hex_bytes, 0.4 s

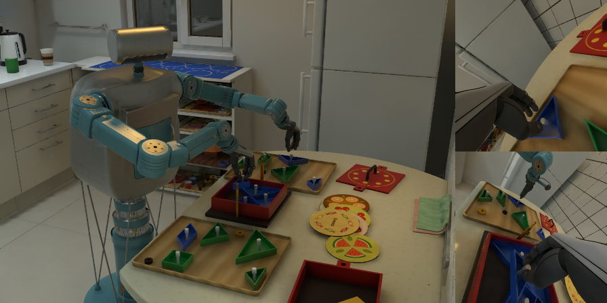R 50 741 1734, 1 100 1, 85 -2 52, 4, tips 15 37 123, 24 56 125, 7 55 125. L 272 775 2121, 0 100 0, -62 0 -78, 21, tips 15 -29 124, 24 -64 125, 6 -65 126. Base. Camera 1614, 0 35 94, 100 1 0

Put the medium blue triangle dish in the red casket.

7FB7F381C7DD7EB81CFFF8008008008008008008008008008047FC84F800800800C89800800800800800800800800800800800800
